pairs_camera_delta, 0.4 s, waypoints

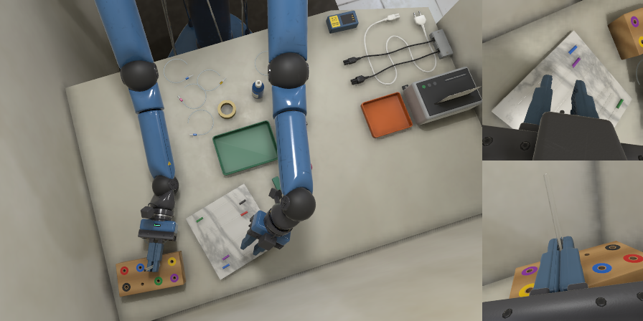R -234 284 930, -8 95 -31, -100 -8 2, 4. L 26 226 924, -45 58 68, -87 -45 -19, 27. Base. Camera 1042, -1 -17 -98

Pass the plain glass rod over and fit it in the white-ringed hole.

R: position x=+0 y=+0 z=+2 grip=-4 | L: position x=+0 y=+0 z=+2 | base forward=+0 left=+0 turn_left=+0.0
